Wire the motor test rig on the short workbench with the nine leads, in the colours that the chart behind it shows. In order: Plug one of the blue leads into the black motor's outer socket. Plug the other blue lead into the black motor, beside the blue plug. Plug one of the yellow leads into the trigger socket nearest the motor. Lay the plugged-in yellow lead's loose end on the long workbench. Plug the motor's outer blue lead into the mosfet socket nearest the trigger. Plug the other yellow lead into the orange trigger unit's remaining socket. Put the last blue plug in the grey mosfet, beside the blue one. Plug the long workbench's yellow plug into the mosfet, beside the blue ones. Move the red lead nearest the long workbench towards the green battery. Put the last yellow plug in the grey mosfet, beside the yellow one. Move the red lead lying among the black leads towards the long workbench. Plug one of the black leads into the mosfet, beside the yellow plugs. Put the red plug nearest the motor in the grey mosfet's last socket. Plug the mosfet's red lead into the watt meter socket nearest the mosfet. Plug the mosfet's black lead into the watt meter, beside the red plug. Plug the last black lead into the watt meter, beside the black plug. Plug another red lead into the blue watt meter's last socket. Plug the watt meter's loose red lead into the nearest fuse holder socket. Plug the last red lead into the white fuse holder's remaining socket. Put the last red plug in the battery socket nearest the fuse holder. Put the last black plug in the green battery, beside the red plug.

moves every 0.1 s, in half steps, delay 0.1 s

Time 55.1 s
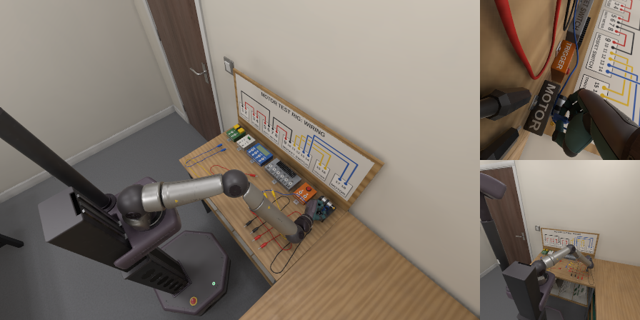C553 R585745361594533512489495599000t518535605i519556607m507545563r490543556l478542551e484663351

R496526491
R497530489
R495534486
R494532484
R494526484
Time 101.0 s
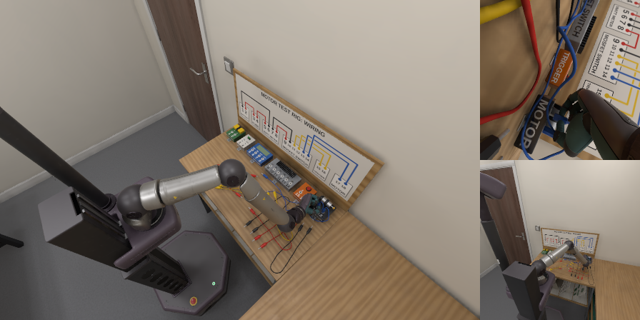C553 R580744366594534501498501600000t516536605i519557608m507545563r490543556l478542551e483654356

R499506498t505521487i505479485
R499510496t505522487
R498516493i505479485
R498518493
R497524489
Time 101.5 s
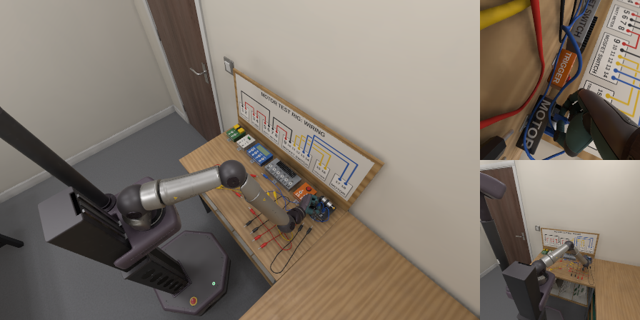C553 R580745366594533502498501600000t515536605i518557608m507545563r490543556l478542551e483655356

R495526488
R495528486
R494528484
R494522484
hold
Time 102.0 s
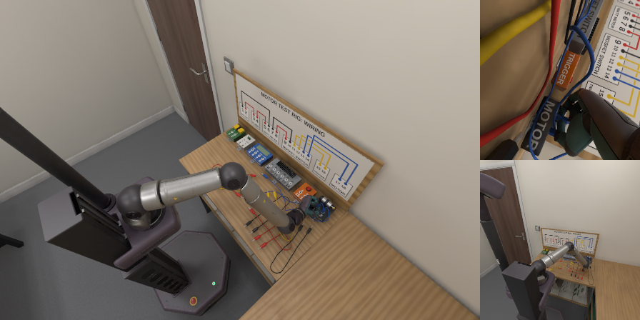C553 R580747366594533502498500600000t515537605i518558608m507545563r490543556l478542551e483657355

hold
R496508493
R499498498
R498492499
R500492500
R500492500
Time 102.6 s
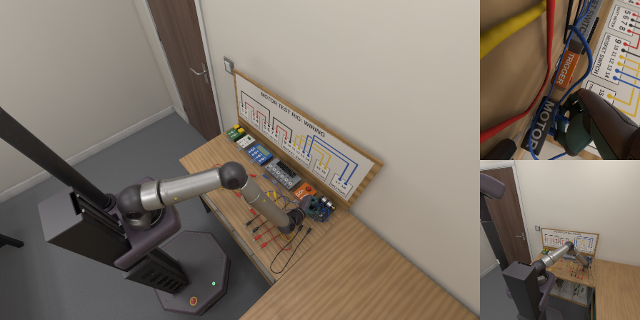C553 R580747366594534501498501600000t516537605i518558608m507545563r490543556l478542551e483656356

hold
hold
Rt504520487
Rt503514491i504484489m500500502r500499502l500499501
Rt502502499i501496496m500499507r500498506l501499502
Rt501494502i500506499l501498507
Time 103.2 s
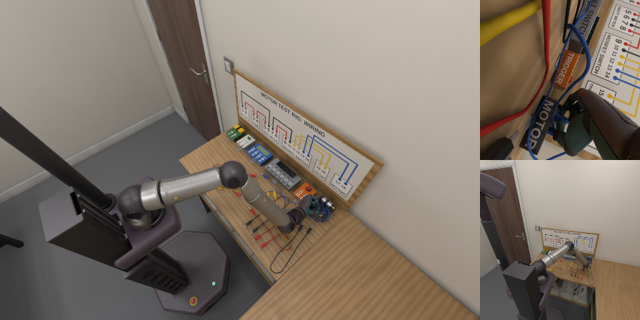C553 R581746366594534501498501600000t517536605i518558608m507545564r490542557l478541552e483656356

Rt500493503i499507500m499500506r500499507
Rt500492502i499507500m499500506
Rt500496500r500499503l500499502
Rt500499499i500501500m500500502r500500502
R496500501t500501499i500499500m500500501r500500501l500500501
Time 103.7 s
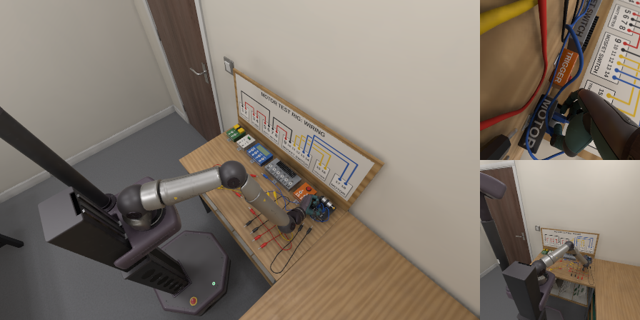C553 R581746366594534501498501600011t518528607i517566608m506544574r490540565l479539559e483656356

R490496499
R482492499499500502500
R466484503500500508500
R448478507500500516500
R427472517501500534500
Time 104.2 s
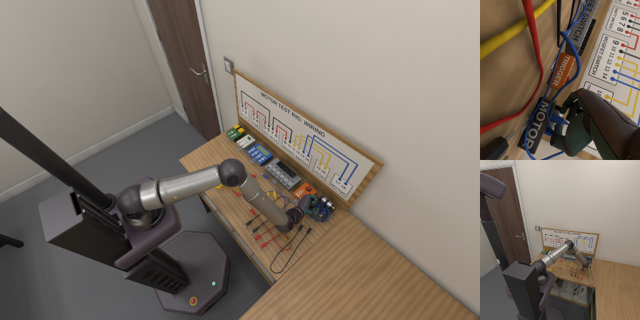C553 R576744366593537501498501600010t518529606i518565608m506543574r490540566l478539559e482651357

R408472527499500549500
R393474535498498560500
R381478540498494562500
R374482542496486559500
R372486544495476557500
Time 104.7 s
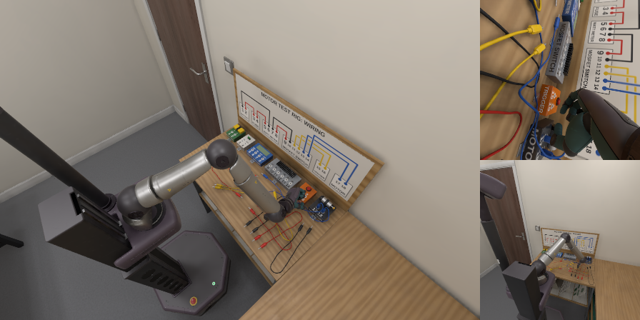C553 R555741373574567503495501600010t518529606i518565608m506543574r490540566l479539559e474632363

R372488542494468552500
R374492542493460550500
R372494544489458547500
R369496545487456546500
R367498546485454546500
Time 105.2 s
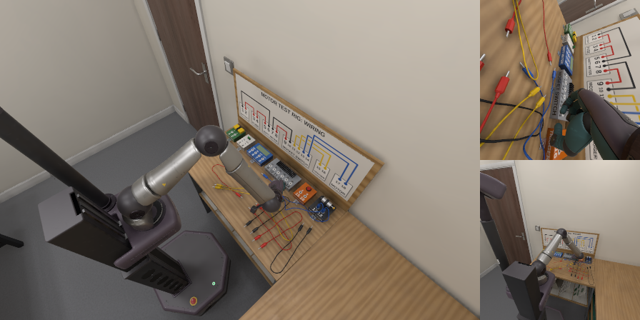C553 R529740382546588513470501595010t518529606i518565608m506543574r490540566l479539559e468623369

R368498545482454545500
R367502546480454542500
R365504546476454541500
R365504546474454541500
R365506546471454538500
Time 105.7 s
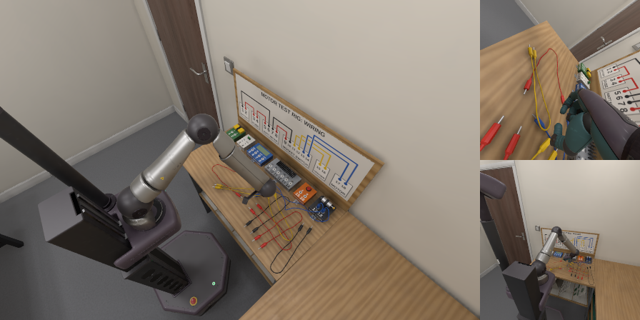C553 R502741392515598510442501581010t518529606i518565608m506543574r490540566l479539559e460621380

R365508546470452535500
R365510546468452533500
R369512545472450526500
R374514544479448517500
R381516540487448509500
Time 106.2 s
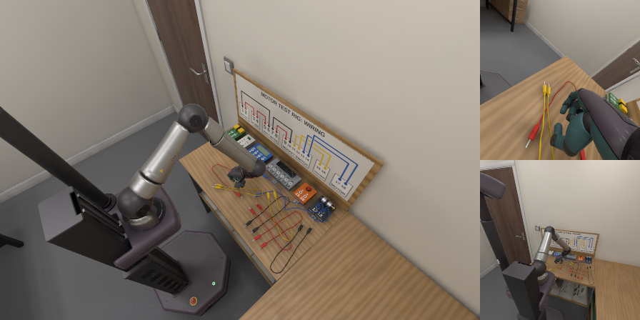C553 R474743400495599492418500557010t518529606i518565608m506543574r490540566l479539559e449623395

R391516534495448505500
R407518528497450503500
R423518524499452502500
R443516518500462500500
R462512510500472500500
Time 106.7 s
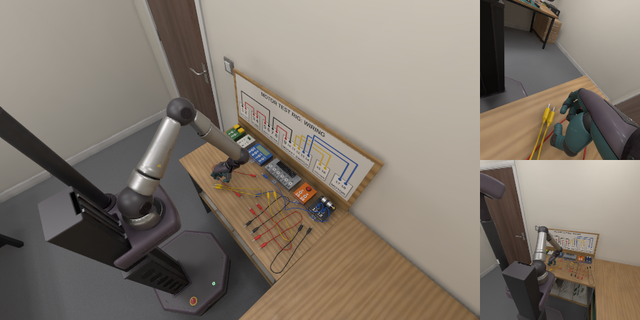C553 R456747407496599487404500527010t518529606i518565608m506543574r490540566l479539559e438623403

R478508504500484500500
hold
R496502499502496501500
hold
hold
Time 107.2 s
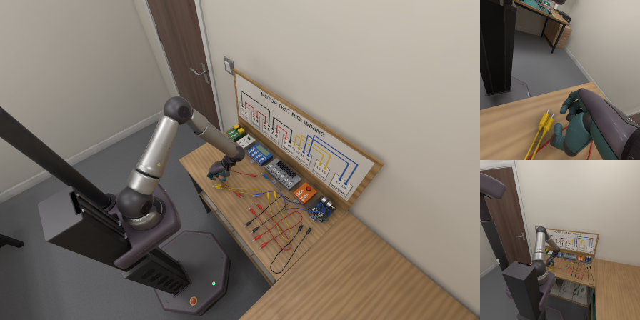C553 R454748407497599487402500519010t518529606i518565608m506543574r490540566l479539559e436624405

R499498498500500500500
hold
hold
R501506490t500504500i501495500
R501514482
R501522475500502500500t500504500i500495500
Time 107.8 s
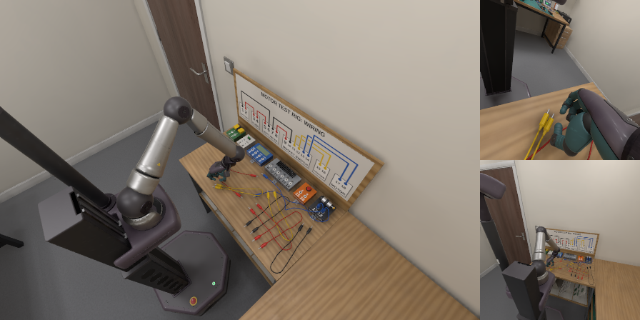C553 R454749407497599487402500519006t518532606i518562608m506543574r490540566l479539559e437624405

R499526475i500495500
R498526483t500502500i500495500
R499526489t500498500i501495500
R500526494t500496500i501495500
R499528496i501495500
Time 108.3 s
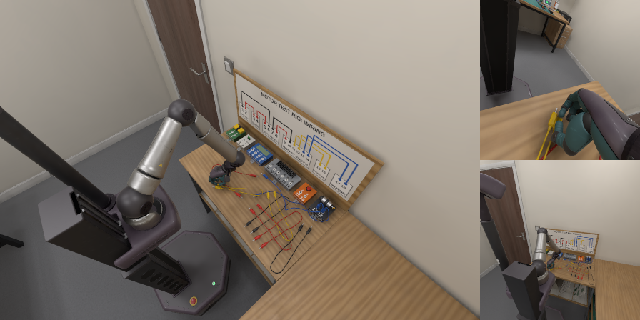C553 R453755404497599487402500520002t518532606i519555608m506543574r490540566l479539559e439628406

R499526496t500501499i500499499
R499524496t500506499i500498498m500500498r500500498l500500499
R499518487t500505500i500499500m500501500r500499500l501500500
R498516479t500504501
R494514467t500503502m500500501r500500501
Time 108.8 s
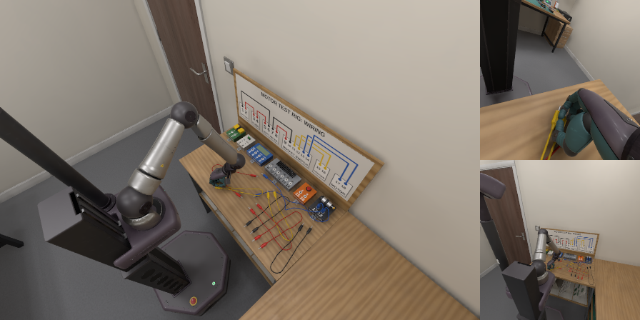C553 R453757403497599487402500520000t517537604i520550604m506544574r490540566l479539559e440630406

R491514458
R491510458
R493504471t501502503
R495488480
R498470493
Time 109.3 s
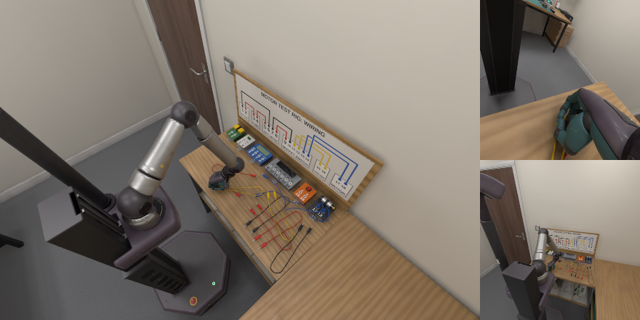C553 R452757397498599487402500520000t517540605i520552607m506544574r490540566l479539559e441629405

R499460498t501503502
R498456499t501501499i500499500
R499470498t501503497i500496498m500500499r500500499l500500499
R499482498t501506496i501494497m500500497r500500497l500500497
Ri501494497
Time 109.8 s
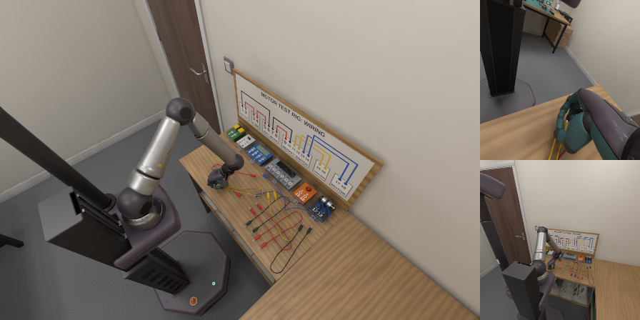C553 R452750397497599487402500520000t517540606i519551607m506544573r490540565l479539558e438624403

R501496498m500500497r500500497
Rt501504498i501496498m500500497r500500497l501501498
Rt501502499i501499499m500500497l501501498
Rm500500497r500501497l500500498
Rt501501499i500499499l500500499
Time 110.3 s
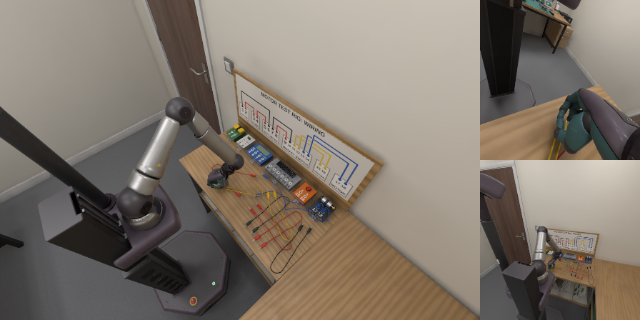C553 R452750397497599487402500520000t517540606i520551607m506544568r490540561l479540555e438623403

Rr500501499
hold
hold
Rm500500501r500501501
hold
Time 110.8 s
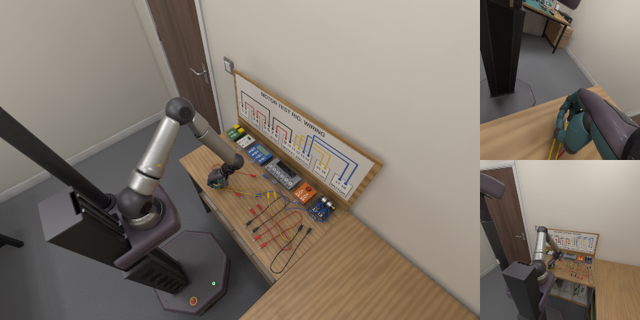C553 R452750397497599487402500520000t517540606i520551607m506544567r490541560l479540554e438623403

hold
R501494498498510501500i500499499l500500501
R503490497495522503500t500499500i500503500m500500501r500499501l500500502
R506480493491540504500t500493501i499509501m500500502r500499503
R511472491486558506500t500489502i498513501m500500502r500499505
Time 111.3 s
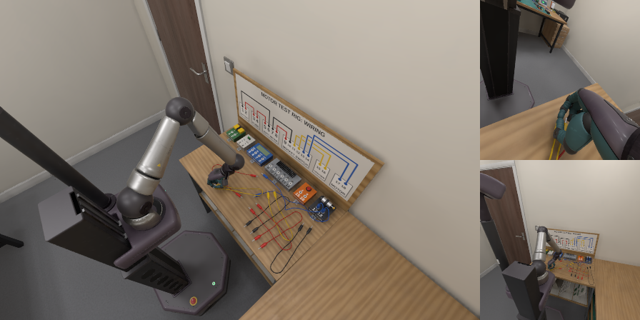C553 R452749397495599485404499529000t517538606i519554607m506544569r490541562l479540556e439623403

R516464488483572508500m500500505l500500502
R521462485482580512500t500495500
R521462483484582514500l500500502
R524464482486582515500t500500499
R522466481487582517500
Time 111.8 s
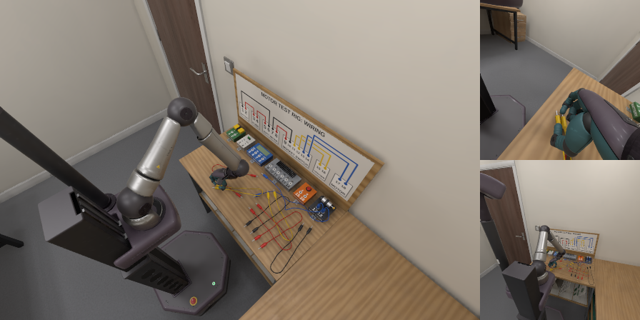C553 R456742395478595480432499574010t517529607i518565608m506544574r490540566l478540558e443620397

R522470481488582520500l500499501
R522474481490582520500
R519478482492580521500
R515484483495574519500
R510488486498564516500
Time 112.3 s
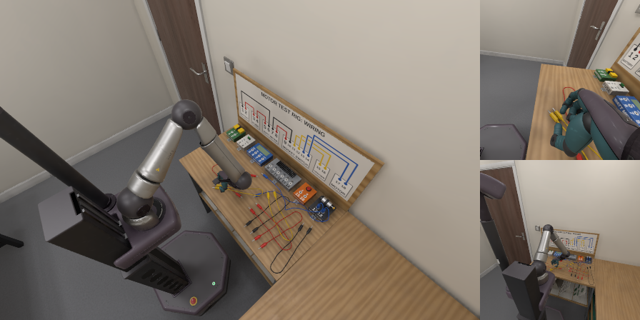C553 R459736392457590493482499598010t517529607i518565608m506544574r490540566l478539559e449617390

R507492489499548512500
R504496495500532508500
R501498496501518504500
R501500498499510502500
hold
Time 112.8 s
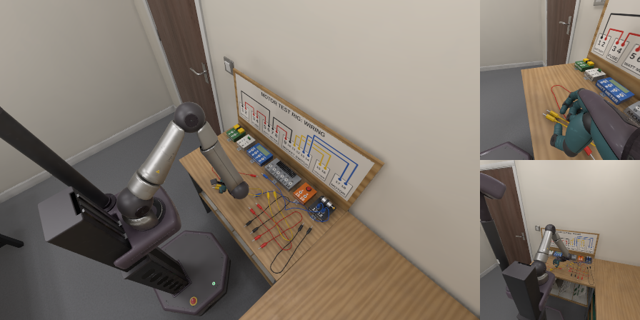C553 R460735391451587503506500600010t517529607i518565608m506544574r490540566l478539559e452617387

hold
R499498498
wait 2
R498500501501490498500
R497500503502478494500
R495502511501458490500
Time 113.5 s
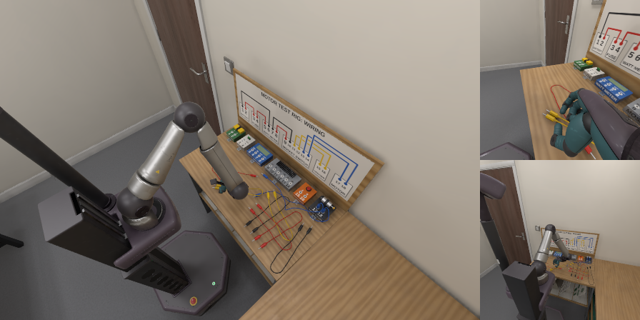C553 R460735391451587502504500600010t517529607i518565608m506544574r490540566l478539559e451617387

R491504516502442484500
R487510525505428481500
R483514531508422479500
R482518535510418480500
R480522536510416480500
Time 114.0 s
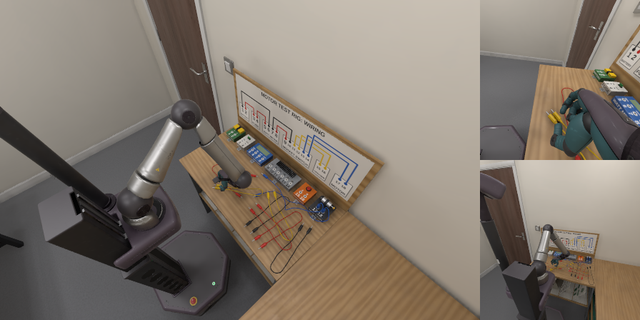C553 R458737395464592486462499593010t517529607i518565608m506544574r490540566l478539559e446618394

R480526536513416483500
R480528536515416483500
R480530534516418486500
R483530531518420488500
R485528523517428490500
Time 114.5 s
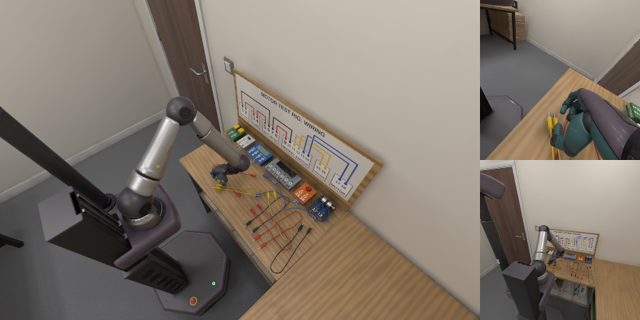C553 R455743402486597480417499556010t517529607i518565608m506544574r490540566l478539559e439621401

R489526518517436492500
R491520510512452495500
R494514507509466496500
hold
R498502499502490499500
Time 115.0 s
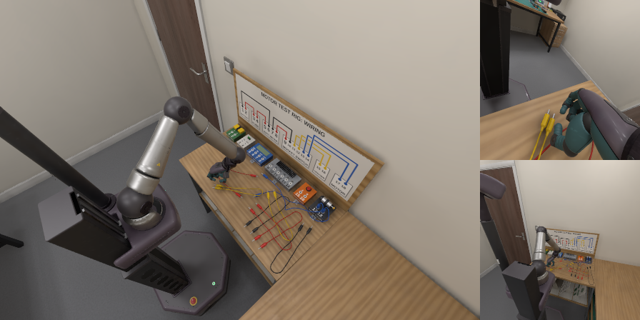C553 R454748406497599486402500522010t517529607i518565608m506544574r490540566l478539559e436624405

R501500498
hold
hold
hold
R499508489t500505500i500494500
R497518481500498500500
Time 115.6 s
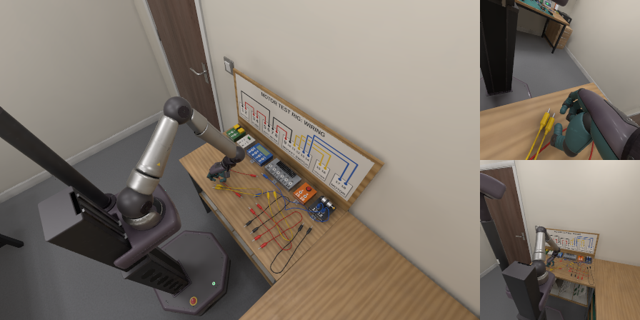C553 R454748406497599487402500519010t517529607i518565608m506544574r490540566l478539559e436624405

R496526476i501494500
R497530481i501494500
R497528487t500501500i501494500
R500528492t500501500i500494500
R499530496t500503500i500495499
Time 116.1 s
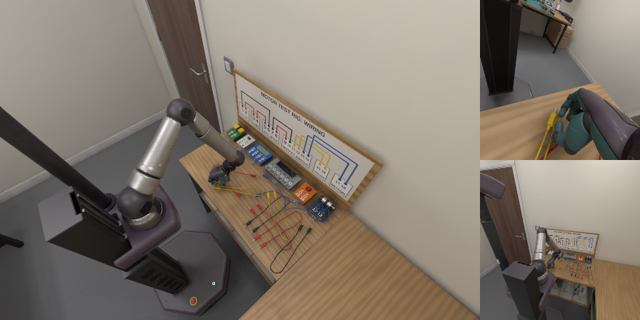C553 R453753403497599486402500518000t517535607i519555609m506544574r490540566l478539559e438628406

R501530496t500503500
R498526491t500504499
R498520485t500504500i500499500l501500500
R495516472t500503501
R493506465t500504500
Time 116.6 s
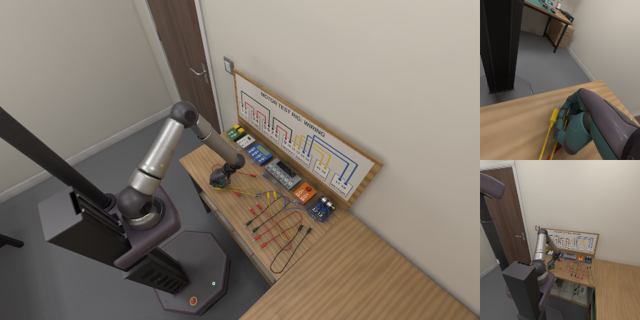C553 R453759402497599486402500518000t517539607i519552608m506544574r490540566l479539559e440632407

R492498462t500501499i500498499
R494490467t501504497i501495497m500500499r500500499l500500499
R497474481t501506496i501493496m500500497r500500497l500500497
R500458494
R500450500m500500497r500500497
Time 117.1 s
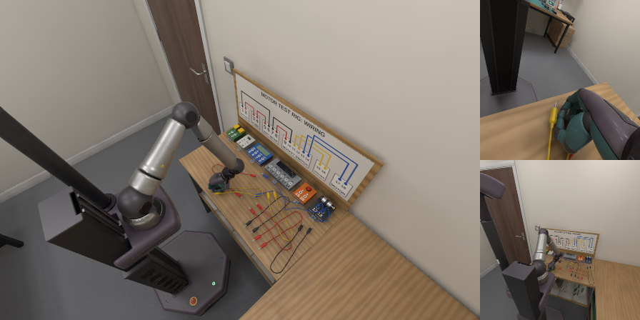C553 R452757396498599487402500518000t517540606i519550607m506544572r490540564l479539557e440628405

R500454500m500500497r500500497l501501498
R501468498m500500497l501501498
R499482498m500500497r500500497l501501498
R499492498t500502499i500498499m500500497r499500497l500500498
Rt500501499i500499499m500500497r499501498l500500498
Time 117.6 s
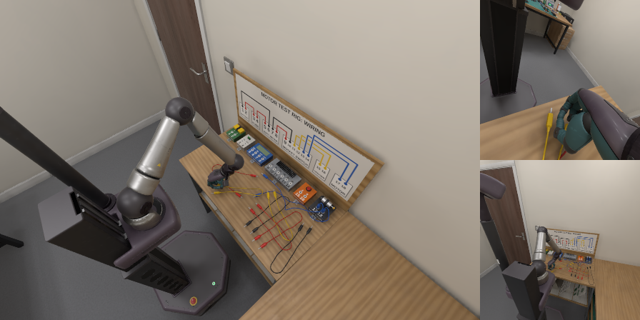C553 R452750396498599487402500518000t517540606i519550607m507544568r491540560l479540554e438624404

Rm500500499l500500499
Rm500500501r500501500l500500501
Rr500501501
Rm500500502
Rr500500501
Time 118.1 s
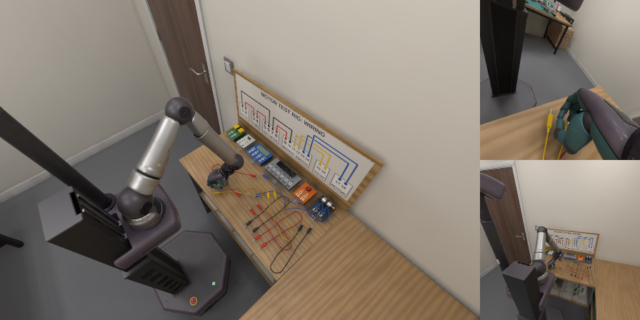C553 R452750396497599486402500518000t517539606i519551607m507544568r490541560l478540554e438624404

hold
R501498498499506502500t500500499i500501499m500500501r500500501l500500501
R503498497498514501500t500494501i499507500m500500502r500500502l500500502
R505498495493530502500t500490500i498513500l500500503
R510498494486548505500t500490501i498513501m500500502r500500502l500500503
R514496494483562508500m499500502r500500502
R518496495481570509500i500503500m499500505r500500502
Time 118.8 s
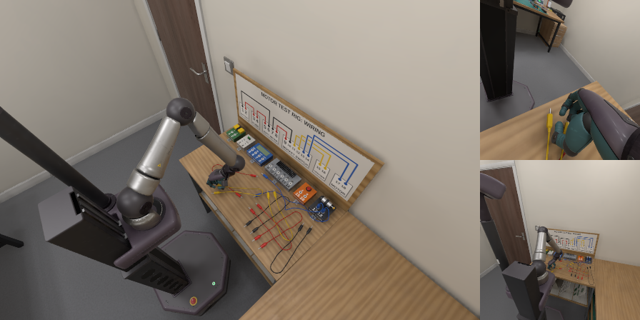C553 R453750396493598483406500535009t517530606i518564608m507544570r490541562l478540557e441625403

R521498493482574512500r500500502l500500501
R523498492484576514500m500500502r500500502
R523498492485576517500t501501499m500500501
R524498490487576517500r500499501l501499501
R521500491489574518500i500499500r500499501
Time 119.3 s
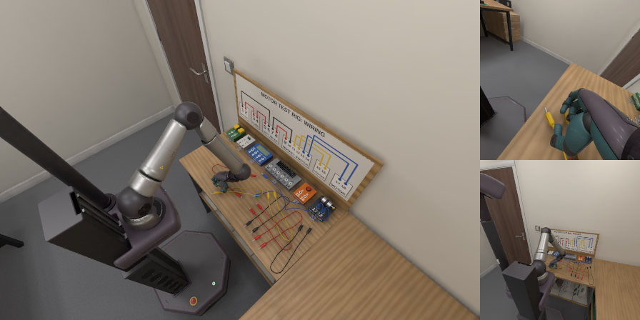C553 R457749395474594479436499577010t517529606i518566608m506543574r490541565l478540559e448627398

R519500491489574518500
R517500492493568519500
R514498494495562517500
R510500494496548514500
R505500495497534510500
